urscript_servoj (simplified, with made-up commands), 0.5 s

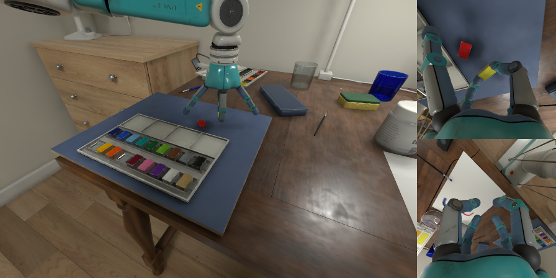R joints 71 77 -59 134 97 -90 -18, 336 -271 209, 0 1 -100, 0 100 1, 34, tips 0 -24 123, 24 0 123, 0 24 123, -24 0 123. L joints 67 41 -69 79 -104 82 79, 526 211 44, 1 1 -100, 88 48 1, 24, tips 0 19 123, 89 0 114, 0 -19 122, -88 0 115. Torso joints 420. Base. Head 29 37. Camera 153 42 266, 70 39 -60, 48 -88 0
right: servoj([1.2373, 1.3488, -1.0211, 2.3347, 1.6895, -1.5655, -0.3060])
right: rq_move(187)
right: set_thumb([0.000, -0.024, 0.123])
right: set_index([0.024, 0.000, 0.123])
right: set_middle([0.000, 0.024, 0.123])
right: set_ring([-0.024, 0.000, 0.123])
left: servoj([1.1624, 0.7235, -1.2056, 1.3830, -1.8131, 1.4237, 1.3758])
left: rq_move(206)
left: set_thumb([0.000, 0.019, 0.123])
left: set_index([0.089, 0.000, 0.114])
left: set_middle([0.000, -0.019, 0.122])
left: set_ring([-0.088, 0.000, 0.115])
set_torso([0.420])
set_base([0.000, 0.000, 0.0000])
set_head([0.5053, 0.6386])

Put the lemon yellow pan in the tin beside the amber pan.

right: set_index([0.024, 0.000, 0.124])
right: set_middle([0.000, 0.024, 0.124])
right: set_ring([-0.024, 0.000, 0.124])
left: servoj([0.9777, 1.1353, -1.1882, 1.9051, -1.8188, 1.3535, 1.2701])
left: rq_move(236)
left: set_thumb([0.000, 0.011, 0.119])
left: set_index([0.081, 0.000, 0.120])
left: set_middle([0.000, -0.007, 0.117])
left: set_ring([-0.084, 0.000, 0.118])
set_base([0.000, 0.000, -0.0001])
set_head([0.5081, 0.6377])
